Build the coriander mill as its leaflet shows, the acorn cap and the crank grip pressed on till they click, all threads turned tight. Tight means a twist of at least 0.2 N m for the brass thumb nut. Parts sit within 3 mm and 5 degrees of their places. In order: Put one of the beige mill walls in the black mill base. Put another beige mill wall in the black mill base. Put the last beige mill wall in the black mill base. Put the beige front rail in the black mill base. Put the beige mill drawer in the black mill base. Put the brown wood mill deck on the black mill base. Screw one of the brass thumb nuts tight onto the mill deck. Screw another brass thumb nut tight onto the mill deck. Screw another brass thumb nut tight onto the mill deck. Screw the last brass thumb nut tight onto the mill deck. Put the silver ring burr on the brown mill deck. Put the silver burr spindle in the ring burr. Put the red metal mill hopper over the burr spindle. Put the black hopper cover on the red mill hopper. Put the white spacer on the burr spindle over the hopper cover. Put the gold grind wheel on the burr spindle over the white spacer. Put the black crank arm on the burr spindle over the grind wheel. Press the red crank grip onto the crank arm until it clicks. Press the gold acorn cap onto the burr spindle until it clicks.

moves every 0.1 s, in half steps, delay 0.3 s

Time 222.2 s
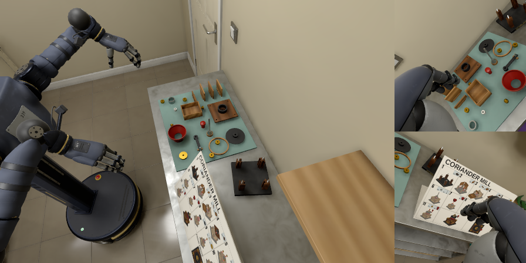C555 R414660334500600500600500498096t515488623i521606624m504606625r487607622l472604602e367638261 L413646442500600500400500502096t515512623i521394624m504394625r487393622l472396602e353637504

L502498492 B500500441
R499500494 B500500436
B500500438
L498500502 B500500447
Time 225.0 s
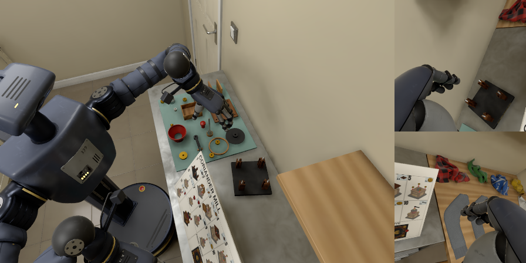C555 R461660262500600500591500459096t515488623i521606624m504606625r487607622l472604602e389638213 L503646362500600500409500541096t515512623i521394624m504394625r487393622l472396602e471637442

hold
hold
hold
hold
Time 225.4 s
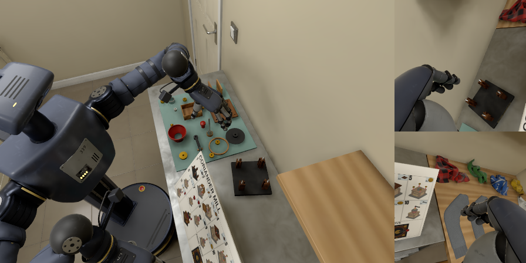C555 R461660262500600500591500459096t515488623i521606624m504606625r487607622l472604602e389638213 L503646362500600500409500541096t515512623i521394624m504394625r487393622l472396602e470637442

hold
E505501
E526503
E557506
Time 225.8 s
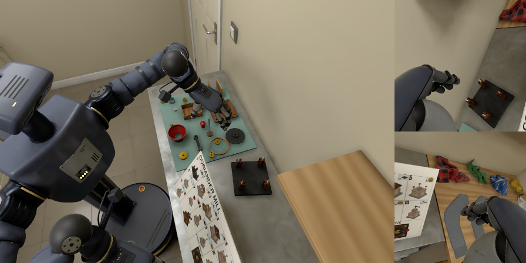C555 R461660263500600500591500459096t515488623i521606624m504606625r487607622l472604602e389638213 L502646362500600500409500541096t515512623i521394624m504394625r487393622l472396602e470637442

E590509
E612512
E619513
E608512
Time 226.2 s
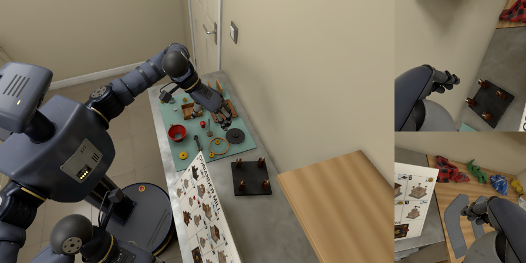C555 R461660262500600500591500459096t515488623i521606624m504606625r487607622l472604602e389638213 L502646362500600500409500541096t515512623i521394624m504394625r487393622l472396602e470637442

E580509
E546505
hold
hold
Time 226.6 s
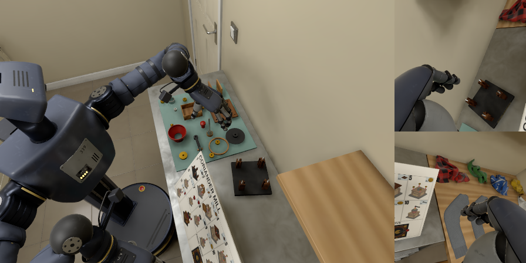C555 R461660262500600500591500459096t515488623i521606624m504606625r487607622l472604602e389638213 L502646362500600500409500541096t515512623i521394624m504394625r487393622l472396602e470637442

hold
hold
hold
hold
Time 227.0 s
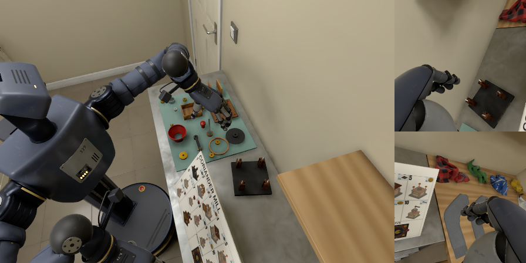C555 R461660262500600500591500459096t515488623i521606624m504606625r487607622l472604602e389638213 L502646362500600500409500541096t515512623i521394624m504394625r487393622l472396602e470637442

hold
Li501500500r500505501
Lm501500500r500528499l501515506
Li502500500m502500500r501560478l505546502
Lr502560452l507564478
Lr504537447l506549454
Ll503521458
Li501500500l500501478
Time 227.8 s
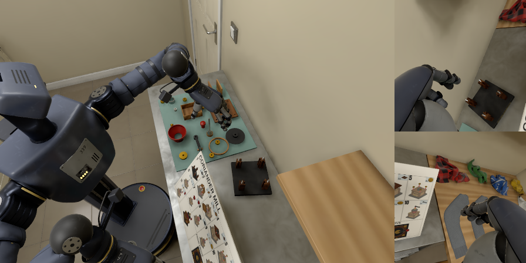C555 R461660262500600500591500459096t515488623i521606624m504606625r487607622l472604602e389638213 L502646362500600500409500541096t515512623i523395624m505394625r486439613l474426609e470637442

Lr500499497l500499493
R504500501503502502500 L500504507500498500500t500494501i500510501m500507500r500499499l501499496
R515500507511510506500 L496514528500496500500t500488501i500515501m500512500l501500497
R530500513521520511500 L496528555500492500500i500514501m500512500
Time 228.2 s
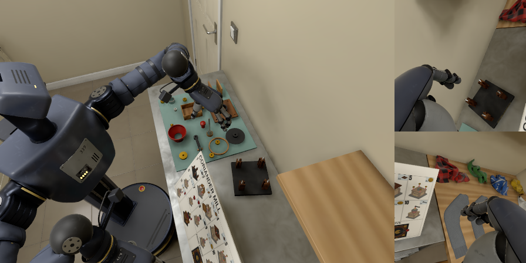C555 R461660262500600500591500459096t515488623i521606624m504606625r487607622l472604602e389638213 L502646362500600500409500540096t515512623i524395624m506394625r490460567l478461563e470637442

R545502520531528519500 L495544582500488500500t500487500i500511500m500512500
R557502524537536524500 L495554602500484500500t500487500i500511500m500512500
R562504525542540525500 L493558611500482500500t500486500i500511500m500512500
R563506523544542524500 L490560611500482500500t500487500i500511500m500512500
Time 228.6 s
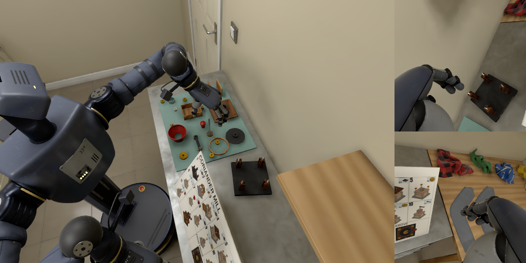C555 R465660264494599512586511451096t515488623i521606624m504606625r487607622l472604602e393638215 L502650370500600500407500536078t515501624i524409626m506406625r490460566l479461560e466640448

R561506522544542524500 L488560610500482500500t500489500i500511500m500512500
R560504524544542524500 L488560610500480500500t500491500i500505500m500510500
R560506524543542526500 L490560611500480500500t500498500i500504500m500505500e383516541
R560508524543542526500 L493560611500482500500t500498500m500503500
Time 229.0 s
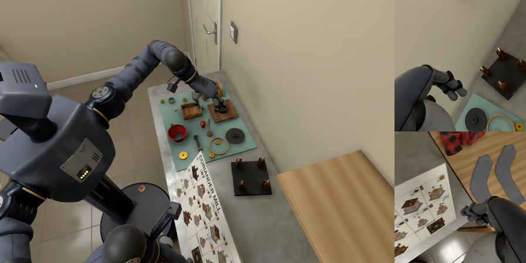C555 R479660271485587547563545437096t515488623i521606624m504606625r487607622l472604602e406639222 L500664395500600500403500523049t515485624i524423626m506420625r490460566l479461560e446647465

R559508525544542524500 L493562611500482500500i500503500
R559508525544542524500 L491562609500482500500t501490499i500506499m500506499r500500498l500500499
R558508527544542524500 L489562610500482500500t500499500i500501500m500501500r500500499l500499500
R553508526540538523500 L491562609500482500500t500499500i500499500l500500501
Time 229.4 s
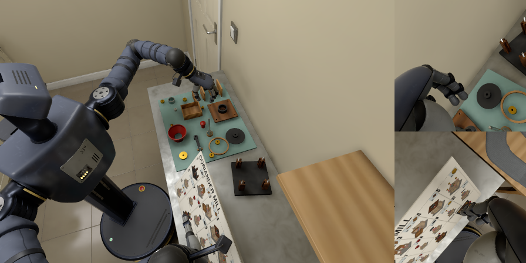C555 R492661278489563577531576442096t515488623i521606624m504606625r487607622l472604602e417642231 L498677419500600500400500509037t515480624i524428626m506428625r490460566l479461560e419650474

R544506521534532518500e514510521 L493564611503482500500r500500501l500500501e442520496
R534504518526526515500e512514517 L491564609503482500500e454524495
R523502513517518511500 L490564608500482500500t500501500e461510495
R514502505511510506500 L490566608500482500500e474506495
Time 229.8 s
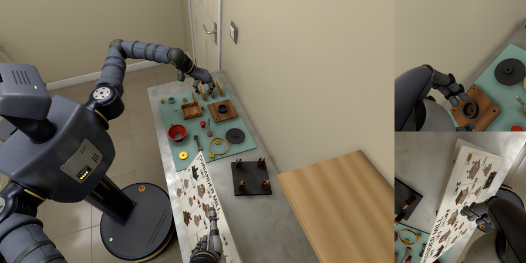C555 R505662284506535593501594465096t515488623i521606624m504606625r487607622l472604602e425647239 L496691443500600500400500495032t515477624i524430625m506430625r490460565l479461560e400650475

R506500502 L491566607501482498500e481514495
L492566605501482498500e490514497
R498502499 L491572604501482498500
R498502499500502500500 L492570595501484498500
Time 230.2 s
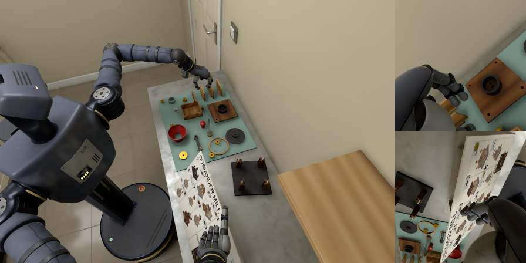C555 R510662287515524596491597477096t515488623i521606624m504606625r487607622l472604602e428649243 L494706468500600500402500482033t515478624i524429626m506429625r490460566l479461560e391653474

L496562578500486500500
L497552553502490501500
L498540529
L500526510501498498500
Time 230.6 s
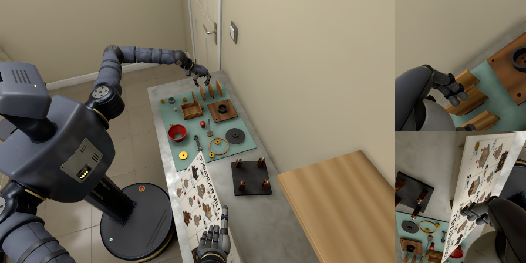C555 R510662287516524596491597477096t515488623i521606624m504606625r487607622l472604602e427649242 L493721489500600499405500470033t515478624i524429626m506429625r490460566l479461560e391656474

L502512501
L500502500
hold
hold
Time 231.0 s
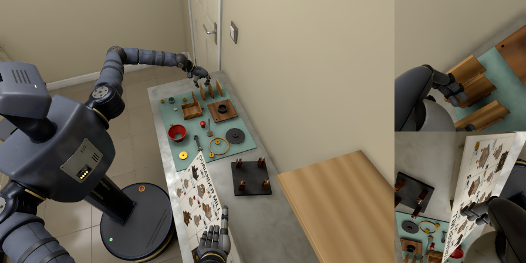C555 R510662287516524596491597477096t515488623i521606624m504606625r487607622l472604602e427649242 L492729495500600500406500466033t515478624i524429626m506429625r490460566l479461560e394657474

L498512499t500495500i500505500m500505500e503510500
L498526499e506516499
L500532500i500506500m500505500
L500532500t500496500i500506500m500505500
L498526499t500497500i500506500m501505500
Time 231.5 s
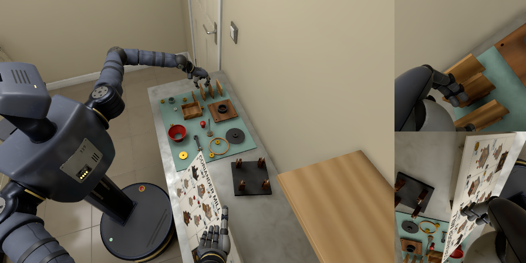C555 R510662287516524596491597477096t515488623i521606624m504606625r487607622l472604602e427649242 L492731495500600500406500466029t515476624i524431626m506431625r490460566l479461560e394658474

L500518500t500497500i500506500m501505500
Lt500496500i500506500m500505500
L501502498i500506500m500505500
Lt499496500i500506500m500505500
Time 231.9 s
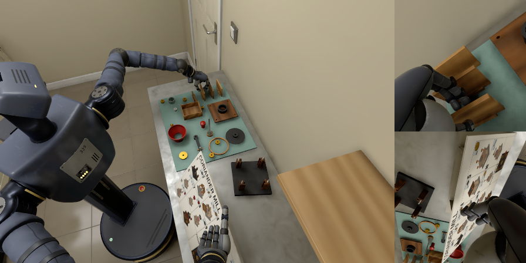C555 R510662287516524596491597477096t515488623i521606624m504606625r487607622l472604602e427649242 L492737495500600500406500466018t516471624i524439626m506438625r490460566l479461560e395660474

Lt499496500i500506500m500505500
Lt500496500i500505500m500506500
Lt500495500i500503499m500505500
Lt501493498i499505498m500503498r500500499l500500499
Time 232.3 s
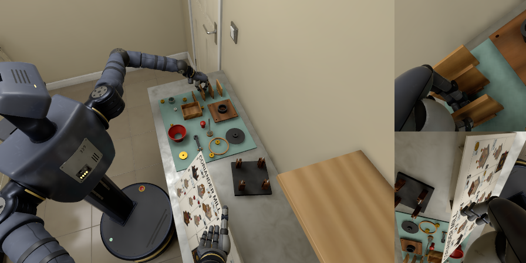C555 R510662287516524596491597477096t515488623i521606624m504606625r487607622l472604602e427649242 L492738495500600500406500466007t515467624i524445626m507444626r490460566l479461560e396661474

Lt502485495i498508496m499505496r500500497l501500497
Lt503478491i497508496m499507495
Li498507496r500500497
Lt503477491i497509496m499508497r500500497l501500497
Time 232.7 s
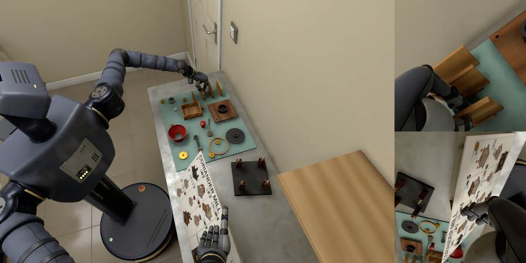C555 R510662287516524596491597477096t515488623i521606624m504606625r487607622l472604602e427649242 L492738495500600500406500466003t515467625i524450626m507447625r490460566l478461560e396661474

Lt503478492i498510496
Lr500500497
Lr499500497l500500498
hold
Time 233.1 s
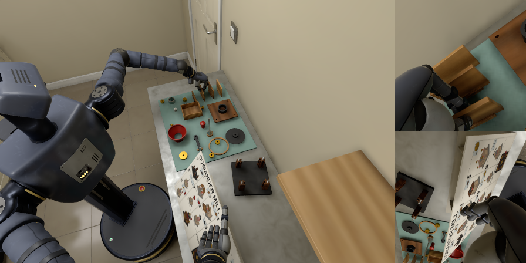C555 R510662287516524596491597477096t515488623i521606624m504606625r487607622l472604602e427649242 L492738495500600500406500466002t515466624i523450626m506448625r491460562l479461556e396661474

Lr500499497l500500498
L498496499
L498482499
L502464494r499499499l500499499
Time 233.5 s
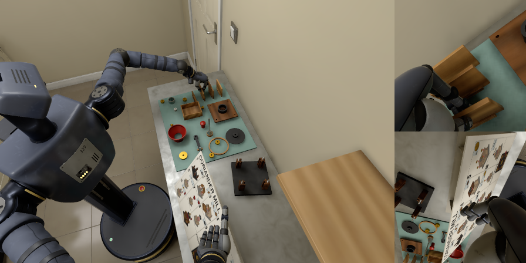C555 R510662287516524596491597477096t515488623i521606624m504606625r487607622l472604602e427649242 L492738495501600500406501466002t515466625i524451625m505449625r490460559l479461554e396661474

L514450473502502501500
L527440445502504501500
L540438422500504500500i497508497r500499499l500499499e516496502
R501500498 L546438411500504500500
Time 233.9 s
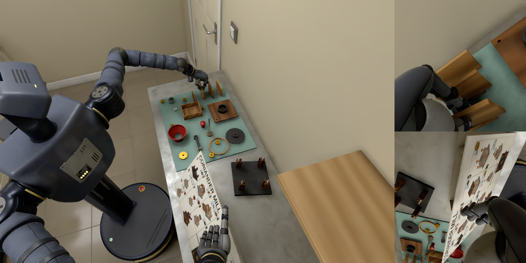C555 R510662287516524596491597477096t515488623i521606624m504606625r487607622l472604602e427649242 L493733494500600500406500466001t514466624i524451625m505448625r490459557l479460552e395659474

L549440407500506500500
L550444405502506501500
L550446402503506500500e560498501
L551448401501506498500
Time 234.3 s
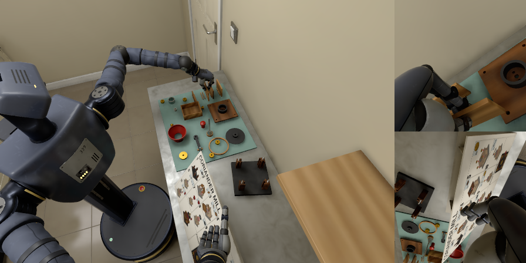C555 R510662287516524596491597477096t515488623i521606624m504606625r487607622l472604602e427649242 L502719477500600501405501469002t514466624i523450626m505448625r490458556l478459551e398657474

L551450401500506500500
L553452399502506501500
L553456399502506501500
L551458398500506500500
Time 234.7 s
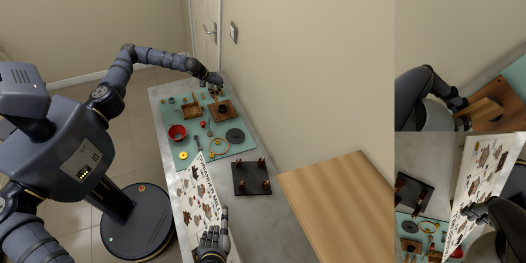C555 R510662287516524596491597477096t515488623i521606624m504606625r487607622l472604602e427649242 L513708455501600502404501474002t514466624i523450626m505448625r490458556l478459551e410656475

L552460396501506498500
L552462396503506500500
L553466395502506501500
L555468396500506500500
